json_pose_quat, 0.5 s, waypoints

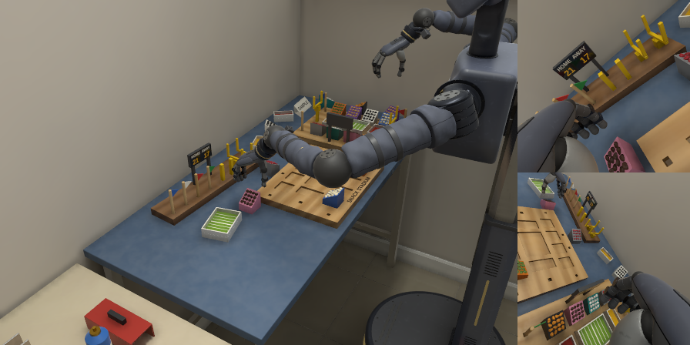R 380 -329 323, 0 0 -100, 87 50 0, 61, tips 15 8 124, 21 84 125, 4 85 125, -13 85 121, -27 87 109. L 644 247 109, 0 -1 -100, -99 11 0, 68, tips 15 -5 124, 21 -88 125, 4 -88 125, -13 -89 121, -28 -90 109. Base. Camera -65 1410 976, 43 -73 -53, -87 -49 -3
{"right": {"position": [0.380, -0.329, 0.323], "rotation": [0.001, 0.500, 0.866, 0.001], "gripper": 0.061, "thumb": [0.015, 0.008, 0.124], "index": [0.021, 0.084, 0.125], "middle": [0.004, 0.085, 0.125], "ring": [-0.013, 0.085, 0.121], "little": [-0.027, 0.087, 0.109]}, "left": {"position": [0.644, 0.247, 0.109], "rotation": [0.002, 0.665, -0.747, 0.003], "gripper": 0.068, "thumb": [0.015, -0.005, 0.124], "index": [0.021, -0.088, 0.125], "middle": [0.004, -0.088, 0.125], "ring": [-0.013, -0.089, 0.121], "little": [-0.028, -0.090, 0.109]}, "base": [0.000, 0.000, 0.000]}

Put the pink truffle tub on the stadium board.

{"right": {"middle": [0.004, 0.084, 0.125], "little": [-0.028, 0.087, 0.109]}, "left": {"position": [0.652, 0.258, 0.089], "rotation": [-0.001, 0.685, -0.729, 0.000], "index": [0.021, -0.089, 0.125], "middle": [0.004, -0.089, 0.125], "little": [-0.028, -0.091, 0.109]}}
